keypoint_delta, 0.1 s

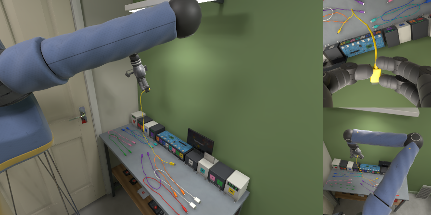R -97 325 994, 25 94 22, -35 -12 93, 6, tips 0 -18 160, 15 7 163, -15 14 161. Base. Camera 814, 1 41 91, 100 -1 0

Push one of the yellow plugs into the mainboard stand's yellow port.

R477459521506496513509497502t500523484i500479485m500481489 B500500500
